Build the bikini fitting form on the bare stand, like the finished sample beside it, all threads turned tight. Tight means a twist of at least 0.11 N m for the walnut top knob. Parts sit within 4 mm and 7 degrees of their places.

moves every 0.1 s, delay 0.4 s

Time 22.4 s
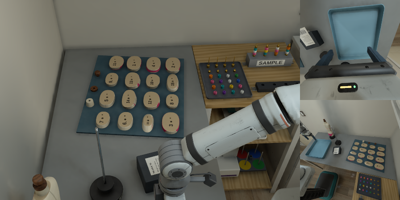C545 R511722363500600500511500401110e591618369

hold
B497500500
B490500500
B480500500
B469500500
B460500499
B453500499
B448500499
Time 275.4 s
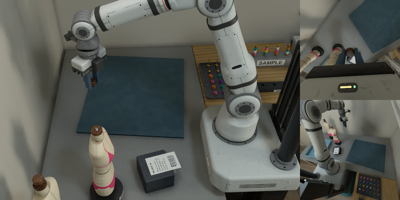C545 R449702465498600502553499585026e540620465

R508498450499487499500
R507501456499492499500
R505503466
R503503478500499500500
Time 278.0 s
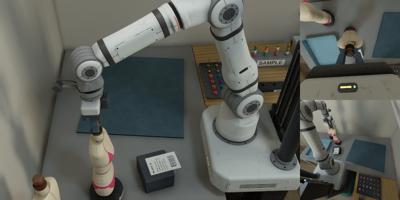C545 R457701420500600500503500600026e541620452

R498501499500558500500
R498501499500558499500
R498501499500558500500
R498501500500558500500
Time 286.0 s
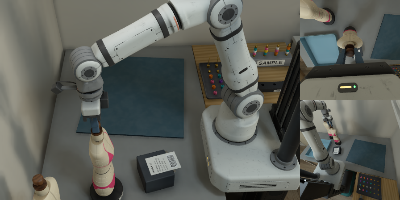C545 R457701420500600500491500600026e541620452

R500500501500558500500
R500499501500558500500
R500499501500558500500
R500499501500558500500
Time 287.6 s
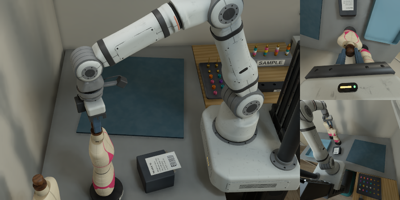C545 R457701420500600500527500404026e541620452

R500500501500558500500
R500500501500558500500
R500500501500558500500
R500500501500558500500
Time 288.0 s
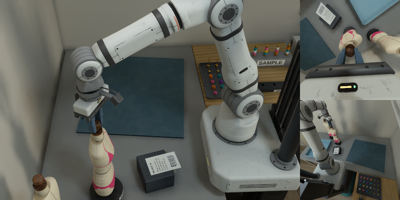C545 R457701420500600500448500415026e541620452

R500500501500558499500
R500500501500558499500
R500500501500558500500
R500499501501555500500
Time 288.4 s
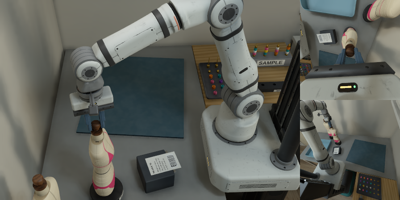C545 R457701420500600500402500480026e541620452

R500499501500536500500
hold
R500499501500502500500
hold
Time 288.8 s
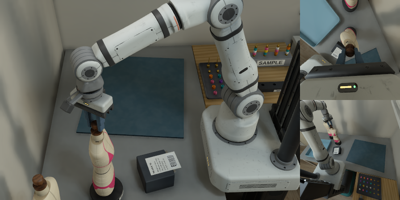C545 R457701420500600500418500557026e541620452

R500499501500500500510
R500499501500500500509
hold
hold
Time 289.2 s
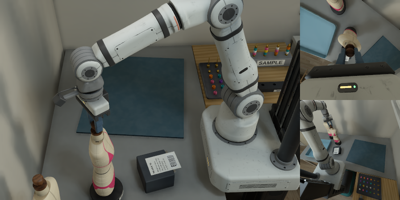C545 R457701420500600500440500580026e541620452

R500500500500496500500
R500500500500477500500
R501500500500456500500
R501500500500444500500
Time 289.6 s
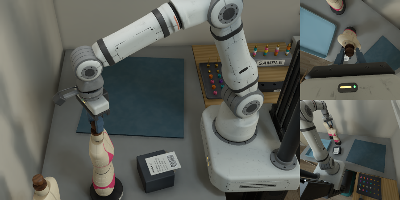C545 R457701420500600500441500581035e541620452

R500500500500442500500
R500500500500442500500
R500500500500442500500
R500500500500442500500
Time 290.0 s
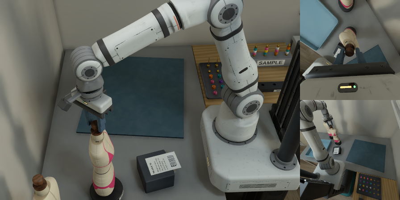C545 R457701420500600500414500550035e541620452

R500500500500442500500
R500500500500442500500
R501500500500442500500
R501499500500442500500
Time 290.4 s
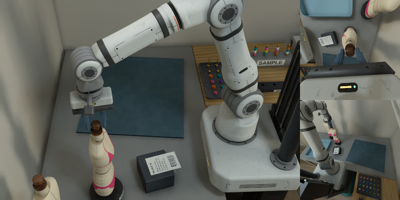C545 R457701420500600500404500471035e541620452

R500499500500442500500
R500500500500442500500
R500500500500442500500
R500500500500442500500
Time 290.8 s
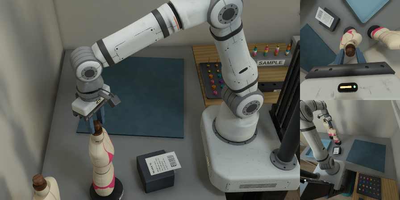C545 R457701420500600500455500410035e541620452

R500499500500442500500
R500500500500442500500
R500500500500442500500
R500500500500442500500
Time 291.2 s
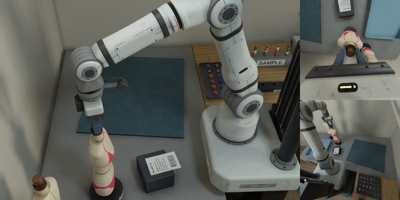C545 R457701420500600500535500406035e541620452

R500500500500443500500
R500500500500443500500
R500500500500442500500
R500500500500442500500
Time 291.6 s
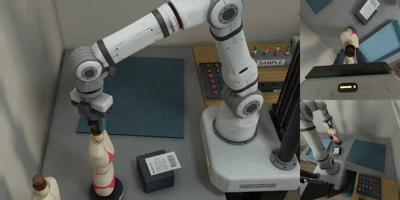C545 R457701420500600500592500462035e541620452

R500500500500442500500
R501499500499442500500
R501499500499442500500
R500500500500442500500
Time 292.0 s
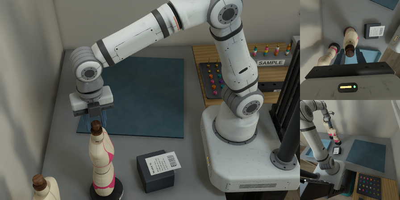C545 R457701420500600500591500541035e541620452

R500500500500446500500
R500500500500465500500
R500499500500485500500
hold
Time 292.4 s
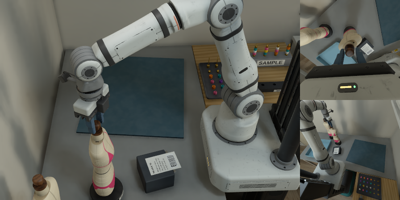C545 R457701420500600500533500594035e541620452

R500500500500500500480
hold
hold
hold
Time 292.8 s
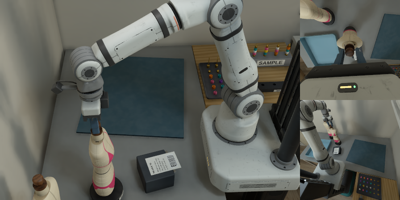C545 R457701420500600500491500600035e541620452

hold
hold
R500500501500523500500
R500500501500546500500
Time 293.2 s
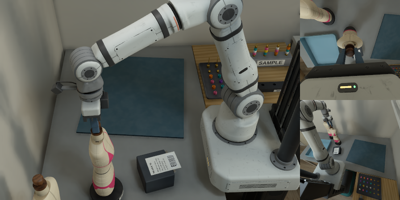C545 R457701420500600500491500600026e541620452

R500500501500557500500
R500500501500558500500
R500500501500558500500
R500500501500558500500
R500500501500558500500
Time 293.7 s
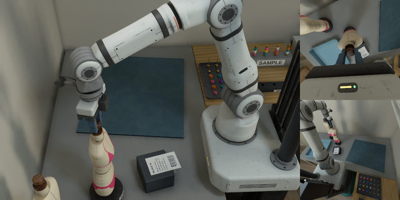C545 R457701420500600500531500595026e541620452

R500500501501559500500
R500500501501559500500
R500500501500558500500
R500500501500558500500
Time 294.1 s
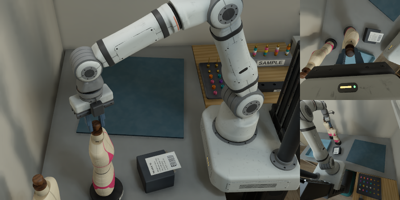C545 R457701420500600500590500543026e541620452

R500500501500558500500
R500500501500558500500
R500500501500558500500
R500500501500558499500
